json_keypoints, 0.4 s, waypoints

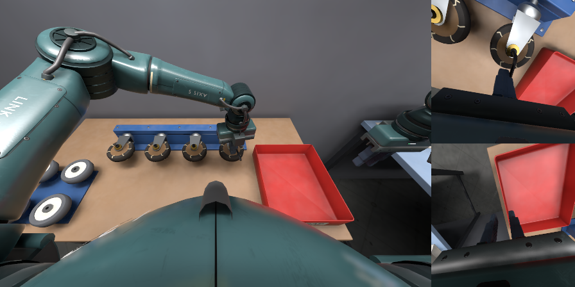R 329 -420 207, 1 0 -100, -1 100 0, 24. L 420 -61 140, 1 0 -100, 19 -98 1, 0. Base. Head 0 50. Camera 106 0 549, 64 0 -76, 0 -100 0
{"right": {"points": [328.6, -419.8, 326.9, 329.4, -441.6, 206.9, 329.1, -397.9, 206.9]}, "left": {"points": [419.0, -60.8, 259.8, 421.6, -71.1, 139.8, 417.7, -51.5, 139.7]}, "base": [0.0, 0.0, 0.000], "head": [0.001, 0.871]}

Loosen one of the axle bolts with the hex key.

{"right": {"points": [328.8, -419.7, 326.9, 329.6, -441.5, 206.9, 329.3, -397.8, 206.9]}, "left": {"points": [479.0, -104.3, 260.7, 480.4, -115.6, 140.8, 478.6, -95.3, 140.6]}, "base": [-0.1, 0.0, 0.000], "head": [0.003, 0.871]}
